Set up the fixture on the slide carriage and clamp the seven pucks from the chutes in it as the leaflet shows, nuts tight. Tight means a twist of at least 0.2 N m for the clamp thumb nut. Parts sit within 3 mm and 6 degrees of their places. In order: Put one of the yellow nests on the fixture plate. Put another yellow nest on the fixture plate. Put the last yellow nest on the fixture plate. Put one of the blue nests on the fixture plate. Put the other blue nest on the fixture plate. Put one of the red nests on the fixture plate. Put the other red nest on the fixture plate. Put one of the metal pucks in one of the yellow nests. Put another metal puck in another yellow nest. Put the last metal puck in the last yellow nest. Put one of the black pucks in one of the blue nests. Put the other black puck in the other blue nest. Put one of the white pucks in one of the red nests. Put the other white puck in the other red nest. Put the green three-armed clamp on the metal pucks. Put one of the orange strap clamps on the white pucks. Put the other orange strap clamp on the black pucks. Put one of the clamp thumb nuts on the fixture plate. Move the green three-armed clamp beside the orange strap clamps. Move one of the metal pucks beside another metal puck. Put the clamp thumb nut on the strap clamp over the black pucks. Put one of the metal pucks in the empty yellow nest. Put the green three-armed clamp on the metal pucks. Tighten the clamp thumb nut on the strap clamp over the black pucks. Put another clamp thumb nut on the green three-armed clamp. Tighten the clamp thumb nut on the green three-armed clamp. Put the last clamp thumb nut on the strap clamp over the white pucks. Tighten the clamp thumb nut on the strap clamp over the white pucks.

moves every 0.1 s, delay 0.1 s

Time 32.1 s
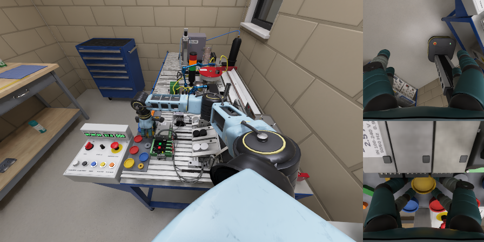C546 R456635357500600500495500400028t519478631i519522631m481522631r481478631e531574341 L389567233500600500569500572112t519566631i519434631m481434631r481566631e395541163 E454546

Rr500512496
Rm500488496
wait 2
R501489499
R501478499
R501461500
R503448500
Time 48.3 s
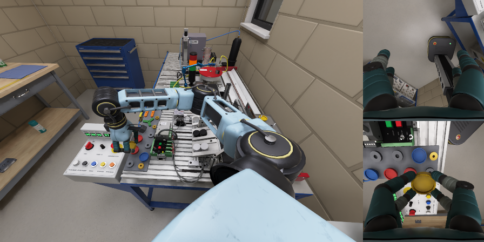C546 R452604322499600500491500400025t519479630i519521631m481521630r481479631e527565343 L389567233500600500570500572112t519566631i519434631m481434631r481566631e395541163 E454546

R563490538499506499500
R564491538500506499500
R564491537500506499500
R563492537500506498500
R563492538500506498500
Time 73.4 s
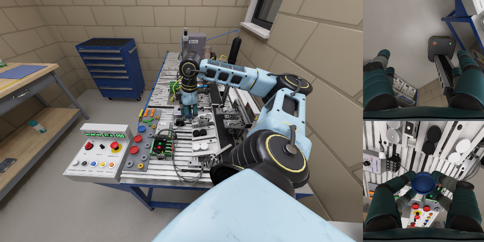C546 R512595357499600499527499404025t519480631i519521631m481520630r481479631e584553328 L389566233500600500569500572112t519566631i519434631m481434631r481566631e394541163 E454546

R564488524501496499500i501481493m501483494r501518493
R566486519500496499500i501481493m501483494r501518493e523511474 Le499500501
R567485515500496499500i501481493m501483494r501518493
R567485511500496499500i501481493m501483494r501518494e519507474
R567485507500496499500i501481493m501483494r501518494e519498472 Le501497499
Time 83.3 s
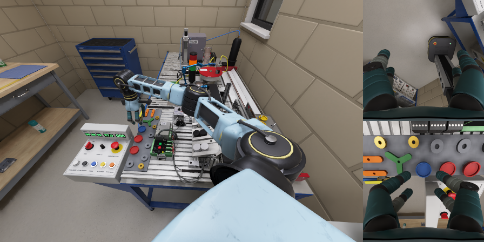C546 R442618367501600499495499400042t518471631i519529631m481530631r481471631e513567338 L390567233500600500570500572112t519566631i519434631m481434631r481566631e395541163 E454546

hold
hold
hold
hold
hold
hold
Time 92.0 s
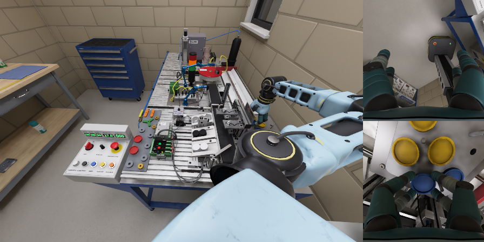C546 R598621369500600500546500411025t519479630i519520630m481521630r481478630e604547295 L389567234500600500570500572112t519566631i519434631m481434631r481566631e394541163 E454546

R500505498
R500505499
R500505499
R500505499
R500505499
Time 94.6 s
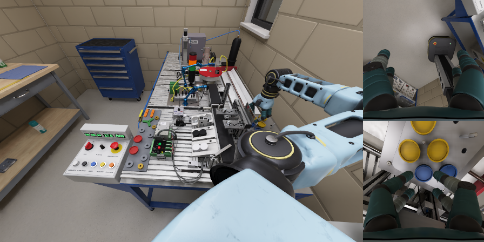C546 R598607369500600500546500411035t519474631i519525631m481526631r481474631e604545293 L389567234500600500570500572112t519566631i519434631m481434631r481566631e394541163 E454546

R491431499
R481436500500501500500
R462452501499503500500
R446470501499505500500e495498515
R435487501499506500500
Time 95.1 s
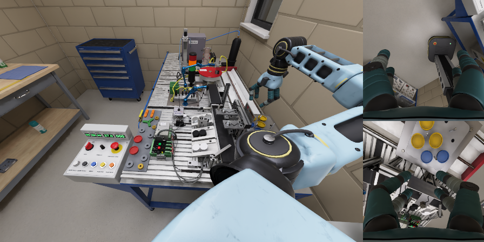C546 R588584369501600500543500410042t519471631i519529631m481529631r481471631e602540295 L389567234500600500570500572112t519566631i519434631m481434631r481566631e394541163 E454546

R430498500500507501500
R428506498500507501500
R428511496500507501500
R429514495500507501500
R429515494500506501500
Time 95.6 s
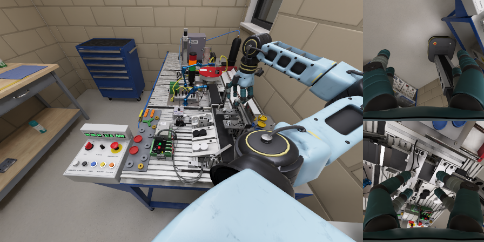C546 R558586369501600500534500406042t519471631i519529631m481529631r481471631e599541305 L389567234500600500570500572112t519566631i519434631m481434631r481566631e394541163 E454546

R429516492500506501500
R429516491500506502500
R429516489500507502500
R430515486500507502500
R430514483500507501500
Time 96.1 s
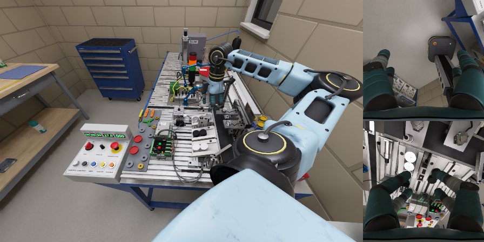C546 R529592366501600500525500403042t519471631i519529631m481529631r481471631e590546321 L389567233500600500570500572112t519566631i519434631m481434631r481566631e394541163 E454546

R431513481500506501500
R432511478500506501500
R432510476500506501500
R434510474500507501500e449523531
R434509472500507501500e446520527
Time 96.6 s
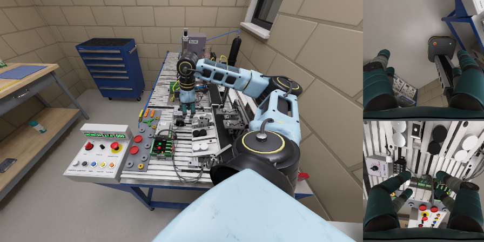C546 R500597357501600500516500401042t519471631i519529631m481529631r481471631e572557336 L389567233500600500570500572112t519566631i519434631m481434631r481566631e395541163 E454546

R434508472500506501500
R435508471500506501500
R435508471500506501500
R435509471500506501500
R435508471500506501500
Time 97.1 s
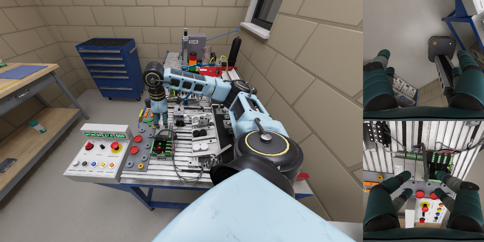C546 R472601345501600500507500400042t519471631i519529631m481529631r481471631e546564344 L389567233500600500570500572112t519566631i519434631m481434631r481566631e395541163 E454546

R435509471500506501500e436503500
R436512471500507501500e437500495
R439517473501507501500e442500491
R449530477501506501500
R462541483
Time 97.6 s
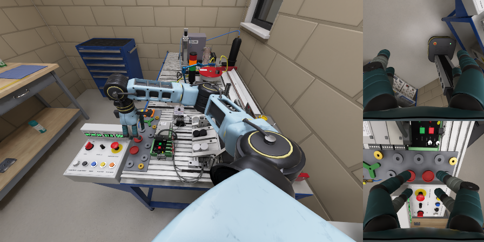C546 R446608334501600500497500400042t519471631i519530631m481529631r481471631e520566341 L389567233500600500570500572112t519566631i519434631m481434631r481566631e395541163 E454546

R478543490
R490536496
R498523499
hold
hold
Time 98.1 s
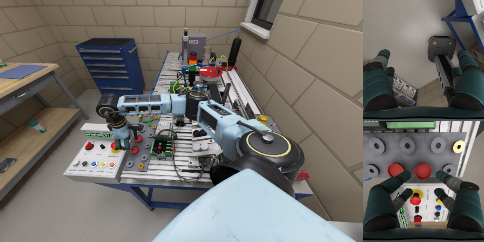C546 R440621331501600500496500400042t519471631i519530631m481529631r481471631e515571339 L390567233500600500570500572112t519566631i519434631m481434631r481566631e395541163 E454546

hold
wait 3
R502500501
R503500501
hold
hold
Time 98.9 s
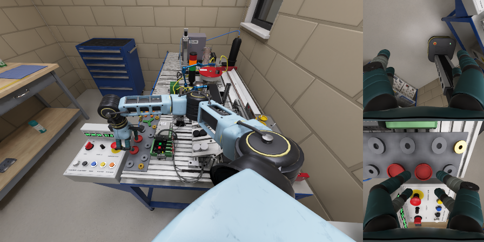C546 R440621332500600500496500400042t519471631i519530631m481529631r481471631e516571339 L389567233500600500570500572112t519566631i519434631m481434631r481566631e395541163 E454546

hold
R501507500
R501515500
R501524500
R501529500
R502529500
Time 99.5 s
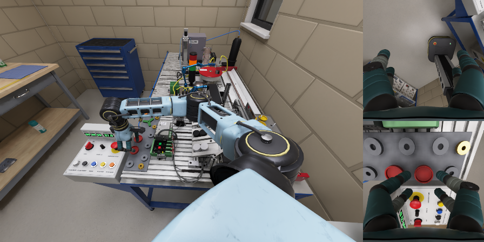C546 R440627332501600500496500400042t519471631i519530631m481529631r481471631e516573338 L389567233500600500570500572112t519566631i519434631m481434631r481566631e395541163 E454546

R501524500500500501500
R501515499
hold
hold
R502500500t500505500i500494500m500495500r500505500
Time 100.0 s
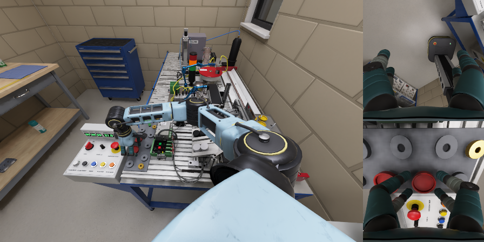C546 R440635332500600500496500400042t519471631i519530631m481529631r481471631e516576337 L389567233500600500570500572112t519566631i519434631m481434631r481566631e395541163 E454546

Rt500511500i500488500m500489500r500511500
Rt500511500m500489500r500511500
Rt500504500i500496500m500495500r500505500
Rt500502499i500493498m500493498r500506498
Rt500507497i500486495m500486495r500513496
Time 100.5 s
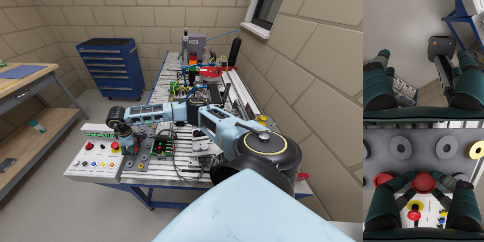C546 R440635332500600500496500400028t519479631i519523632m481523632r481477631e517576337 L389567233500600500569500572112t519566631i519434631m481434631r481566631e395541163 E454546

Rt500511496i500481493m500481493r500518494
hold
Rr500517494
Ri500483494m500483494
Rt499509497
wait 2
R501489500
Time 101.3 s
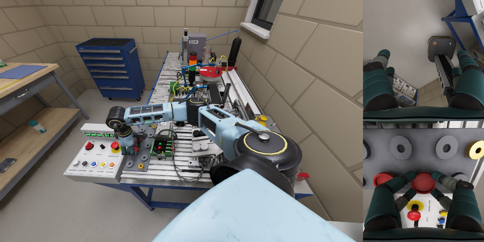C546 R440635332500600500496500400025t519480630i519521631m481522631r481478631e517576337 L389567233500600500570500572112t519566631i519434631m481434631r481566631e395541163 E454546

R501476500
R502459500
R504446501
R513439504500501500500
R524439509
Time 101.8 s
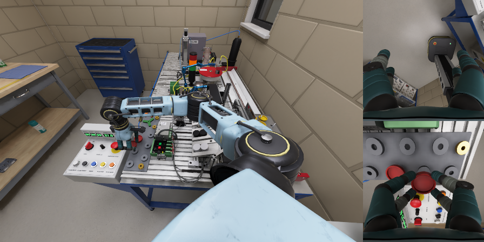C546 R441618332499600500495500400025t519480630i519521631m481521631r481478631e518570340 L390567233500600500570500572112t519566631i519434631m481434631r481566631e395541163 E454546

R539449516500503499500
R552462521499504499500
R561475525499505499500
R565484527499506499500
R567489527500506499500
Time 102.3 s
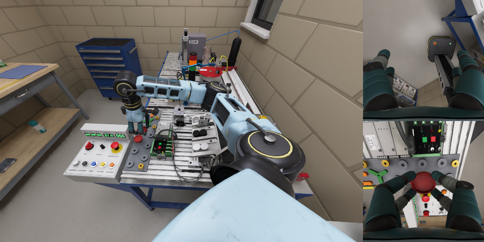C546 R461602341499600500489500401025t519480630i519521631m481521631r481478631e537564344 L389567233500600500569500572112t519566631i519434631m481434631r481566631e395541163 E454546

R568490527500505499500
R568491527500505499500
R568491527499505499500
R568491527499505499500
R568490527500506499500
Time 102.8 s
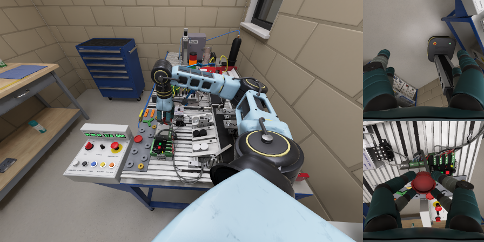C546 R489599352499600500482500402025t519480630i519521631m481521631r481478631e563559340 L389567233500600500569500572112t519566631i519434631m481434631r481566631e395541163 E454546

R568490526500506499500
R568490524500506499500
R568489522500505499500
R569488519500505499500
R569486517500505499500
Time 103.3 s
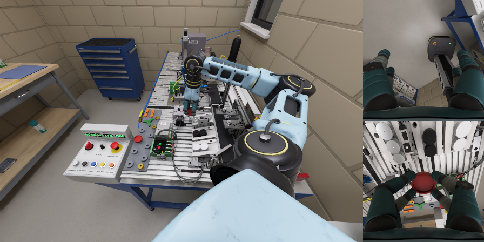C546 R517595363499600500474499403025t519480630i519521631m481521631r481478631e584550327 L389567233500600500569500572112t519566631i519434631m481434631r481566631e394541163 E454546

R570485514500505499500e532486464
R570485511500505499500
R570485508500506499500
R570484506500506499500
R570484504500506499500
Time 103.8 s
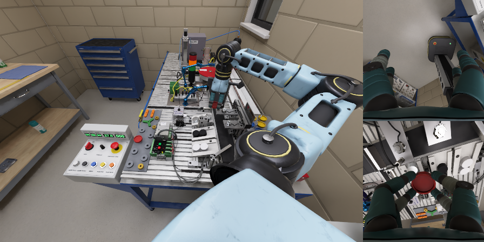C546 R546589368499600499467499406025t519480630i519521631m481521631r481478631e596545311 L389567233500600500570500572112t519566631i519434631m481434631r481566631e394541163 E454546

R570484502501505499500
R571485500501505499500
R571488496500505499500e511497471
R571491492500506499500
R571494488500506499500
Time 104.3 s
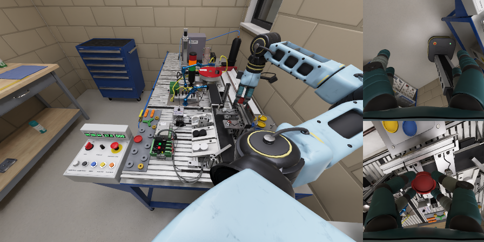C546 R576583368499600500459499409025t519480630i519521631m481521631r481478631e602542298 L389567233500600500569500572112t519566631i519434631m481434631r481566631e394541163 E454546

R570497485500506499500
R569504482500505499500e507502473
R566514481500505499500
R560527480500506499500
R554539480500506499500
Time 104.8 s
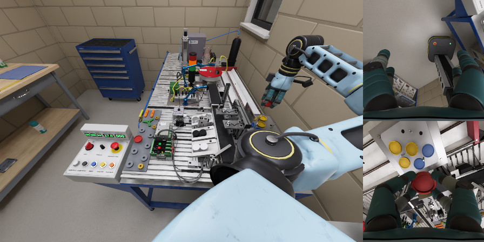C546 R604587362499600500452499412025t519480630i519521631m481521631r481478631e605543286 L389567234500600500570500572112t519566631i519434631m481434631r481566631e394541163 E454546

R545550481500506499500
R537557483500505499500e503516486
R527561486e502518490
R518560490500502499500e502519497
R509551494e501516498
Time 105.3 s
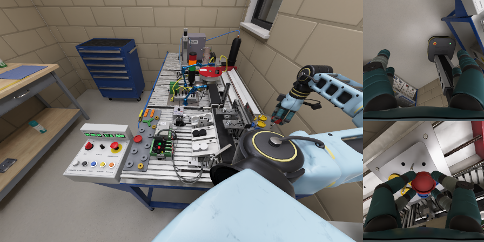C546 R619609356499600500446499416025t519480630i519521631m481521631r481478631e606548281 L389566234500600500569500572112t519566631i519434631m481434631r481566631e394541163 E454546

R503539497
R501524499r500518493
hold
hold
hold
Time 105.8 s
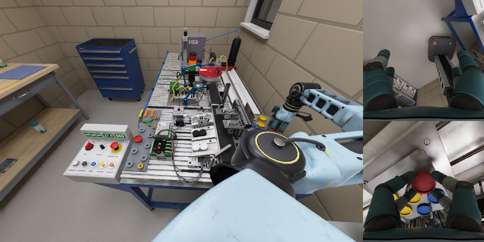C546 R620621355499600500446499416025t519480630i519521631m481522631r481479631e606552282 L389567234500600500569500572112t519566631i519434631m481434631r481566631e394541163 E454546

hold
hold
R499499499
hold
R498499498
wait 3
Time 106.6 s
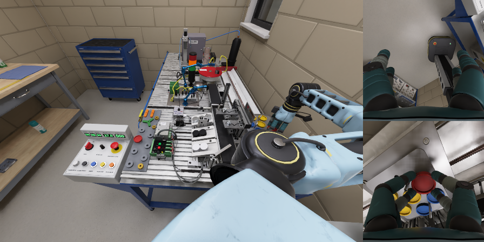C546 R620620355500600500446500416025t519480630i519521631m481522631r481479631e606552281 L389567234500600500570500572112t519566631i519434631m481434631r481566631e394541163 E454546

Rr500516494
R501501499
R501504499
R501505499
R500505499
R500505499
R500505499
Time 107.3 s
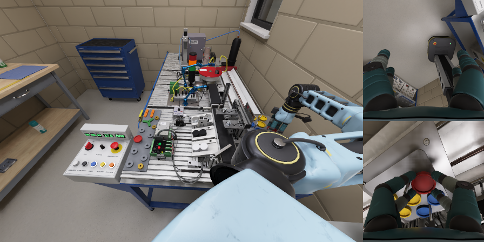C546 R620622355499600500446499416025t519480630i519521631m481522631r481478631e606552281 L389567234500600500570500572112t519566631i519434631m481434631r481566631e394541163 E454546

R500505499
R500505499
R500505499
R500506499
hold
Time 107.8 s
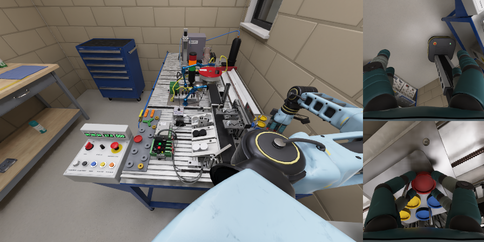C546 R620625355500600500446500416025t519480630i519521631m481522631r481479630e606553282 L389567234500600500570500572112t519566631i519434631m481434631r481566631e394541163 E454546

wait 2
R500500500t500505498i500491497m500491497r500509497
R500499500t500501500i500501500m500501500r500501500
R500498500t500498500i500502500m500502500r500498500
R500495499t500496500i500504500m500504500r500496500
R500487499i500502500
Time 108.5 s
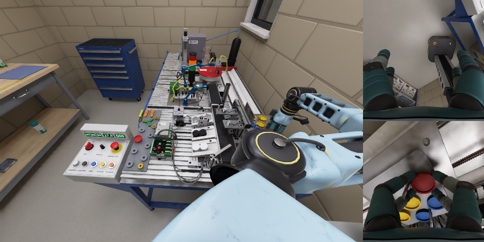C546 R620625355499600500446499416029t519478630i519523631m481524631r481477631e606553282 L389567234500600500569500572112t519566631i519434631m481434631r481566631e394541163 E454546

R500476499
R498460500t500498500i500502500
R495447501t500496501i500504500m500503500r500497500e499484495
R487439505500499500500t500496501i500504500r500497500e499485501
R479437509500497500500m500503500
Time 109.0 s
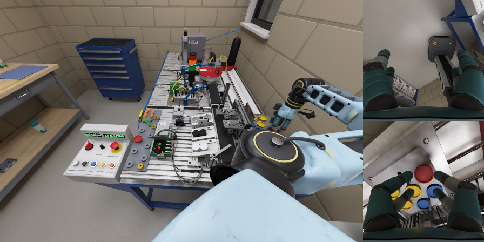C546 R619611355500600500446500416038t519473631i519527631m481527631r481473631e606547280 L389567234500600500570500572112t519566631i519434631m481434631r481566631e394541163 E454546

R470439513500496500500
R462444515500495500500
R453453517499494500500
R445463518499494500500e495492525
R438476518499494501500e495498527
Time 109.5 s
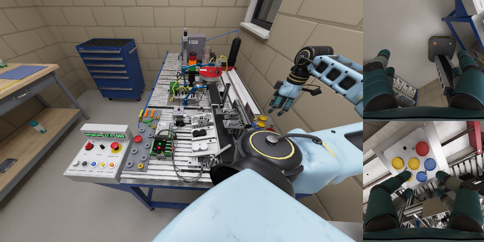C546 R605587361501600500452500412042t519471631i519529631m481529631r481471631e604541287 L389567234500600500570500572112t519566631i519434631m481434631r481566631e394541163 E454546

R433487517500494501500
R431496515500494501500
R430502512500494501500
R430506508500494501500
R429508504500495501500e490506531
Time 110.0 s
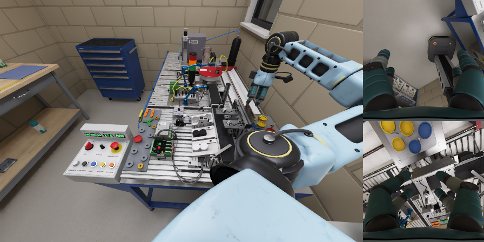C546 R577583368501600500459500409042t519471631i519529631m481529631r481471631e601540298 L389567234500600500570500572112t519566631i519434631m481434631r481566631e394541163 E454546

R429511500500495501500e489508531
R430513497500495501500e487509532
R430515495500494501500e484508533
R430516494500494501500e481510535
R430516493500494502500e477512537
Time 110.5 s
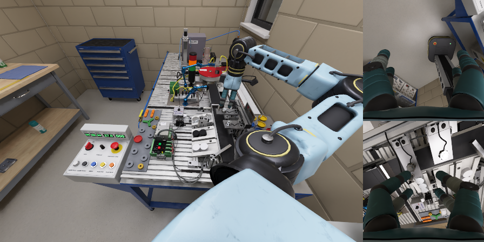C546 R547588368501600500467500406042t519471631i519529631m481529631r481471631e595544313 L389567233500600500570500572112t519566631i519434631m481434631r481566631e394541163 E454546

R430515492500495502500e473516539
R430514490500495501500
R431513489501495501500
R431512488501494501500
R431511487500494501500
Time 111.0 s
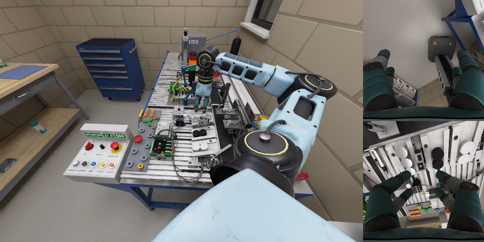C546 R518594365501600500474500403042t519471631i519529631m481529631r481471631e582551329 L389567233500600500570500572112t519566631i519434631m481434631r481566631e394541163 E454546

R431510486500495501500
R430510485500495501500
R431510484500495501500e443517525
R431509484500494501500
R432509484501494501500
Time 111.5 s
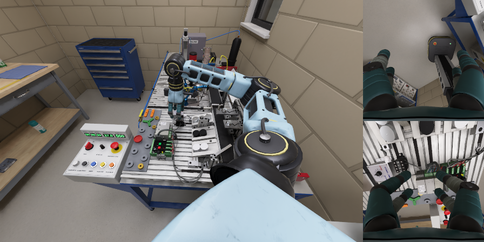C546 R489599359501600499482499402042t519471631i519529631m481529631r481471631e558560341 L389567233500600500570500572112t519566631i519434631m481434631r481566631e395541163 E454546

R432509484501494501500
R431509484501495501500
R432510485501495501500
R433512485501495501500
R436518485501494501500
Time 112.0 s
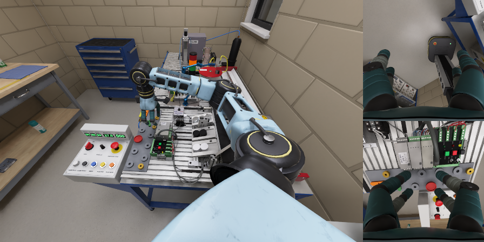C546 R460603353501600499490499401042t519471631i519529631m481529631r481471631e531564344 L389567233500600500570500572112t519566631i519434631m481434631r481566631e395541163 E454546

R447530488
R460541491501497501500
R477542495
R490535498
R498522500
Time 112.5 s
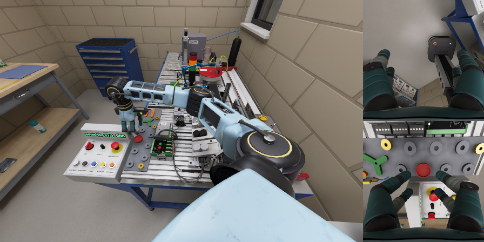C546 R441617349502600499495500400042t519471631i519529631m481529631r481471631e516569339 L390567233500600500570500572112t519566631i519434631m481434631r481566631e395541163 E454546

hold
R502504500
R502501500500500501500
hold
hold
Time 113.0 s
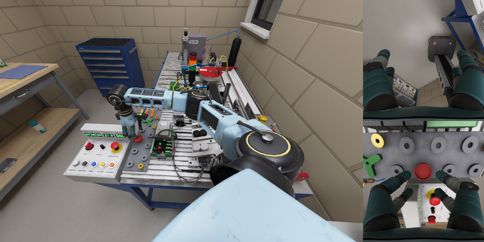C546 R441621349500600500495500400042t519471631i519529631m481529631r481471631e517570339 L389567233500600500569500572112t519566631i519434631m481434631r481566631e395541163 E454546

R502507500
R502515501
R502525501
R501530501
R502529500
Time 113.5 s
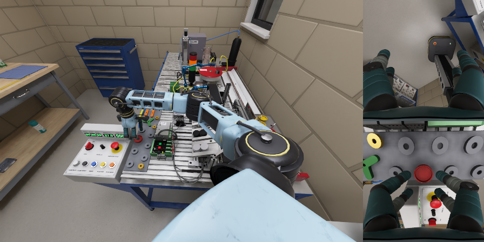C546 R441627349500600500495500400042t519471631i519529631m481529631r481471631e517573338 L389567233500600500570500572112t519566631i519434631m481434631r481566631e395541163 E454546

R502524500
R502515499
R501507499
hold
Rt500506500i500495500m500495500r500505500
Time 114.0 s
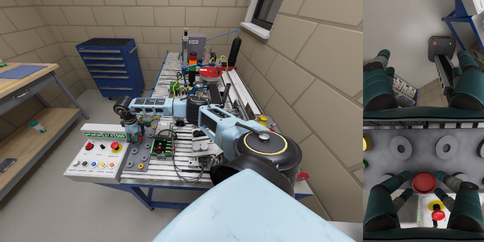C546 R441635349500600500495500400042t519471631i519529631m481529631r481471631e517575337 L389567233500600500570500572112t519566631i519434631m481434631r481566631e395541163 E454546

Rt500512500i500488500m500489500r500511500
Rt500512500m500489500r500511500
Rt500505500i500494500m500490500r500509500
Rt500503499i500496499m500496499r500503499
Rt499507497i500488496m500489496r500510496
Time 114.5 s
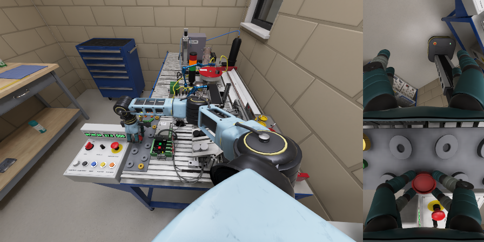C546 R441635349500600500495500400028t519479632i519523632m481523632r481478632e517575338 L389567233500600500570500572112t519566631i519434631m481434631r481566631e395541163 E454546

Rt499513495i500481493m500482493r500518493
Ri500480492m500480492r500519493
Rm500481493
hold
Ri500482493
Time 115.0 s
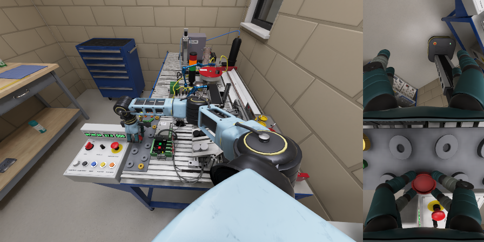C546 R441635349500600500495500400025t519480631i519521631m481522631r481479631e517575337 L389567233500600500570500572112t519566631i519434631m481434631r481566631e395541163 E454546

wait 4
R502499500
hold
hold
hold
R502489500
R502477500
R502459500
R505446501
R513439502
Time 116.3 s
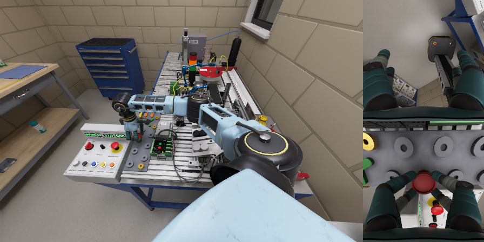C546 R441626349500600500495500400025t519480631i519521631m481522631r481479631e518571339 L390567233500600500570500572112t519566631i519434631m481434631r481566631e395541163 E454546

R524439504500501500500
R540449507500503500500
R554461511500504500500
R564474513499505499500
R569483514499505499500
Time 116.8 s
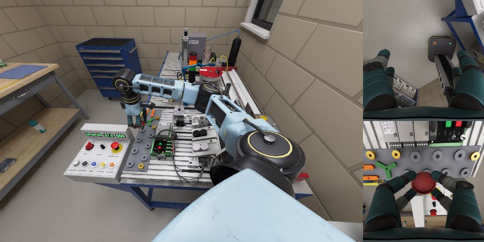C546 R455605352499600501492501400025t519480631i519521631m481522631r481479631e533564344 L390567233500600500569500572112t519566631i519434631m481434631r481566631e395541163 E454546

R571488513499506499500
R571490513499506499500
R571490513499505499500
R571490513499505498500
R571490513499505498500
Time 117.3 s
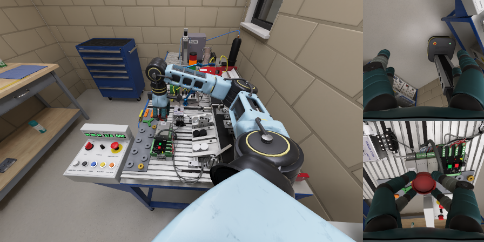C546 R483600358499600500484500401025t519480631i519521631m481522631r481479631e560560341 L389567233500600500569500572112t519566631i519434631m481434631r481566631e395541163 E454546

R571490513500505499500
R571490513500506499500
R572489512500506499500
R571488510499505499500
R571487509499505499500
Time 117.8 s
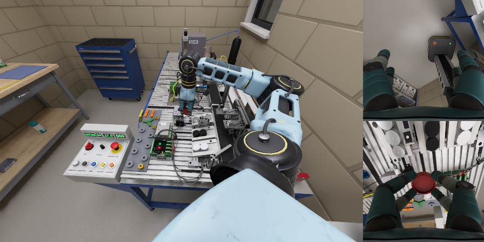C546 R513595364499600500476500403025t519480631i519521631m481522631r481479631e583551328 L389567233500600500569500572112t519566631i519434631m481434631r481566631e395541163 E454546

R570486508500505499500e535480461
R570485507500506499500e531486461
R570484506500506499500e526487462
R570484505500506499500e522490464
R570484504500505499500
